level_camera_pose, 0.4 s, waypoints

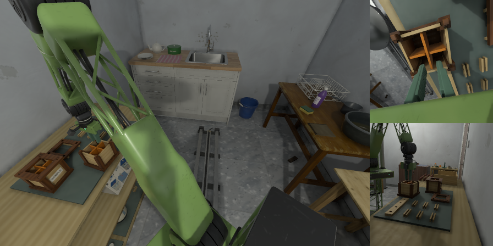R -487 624 585, 0 100 0, -94 0 33, 24. Base. Camera 767, 0 64 76, 100 0 0
R378656396500600500406500533024 B500500500

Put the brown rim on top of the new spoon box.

R358654400500600500404500530042
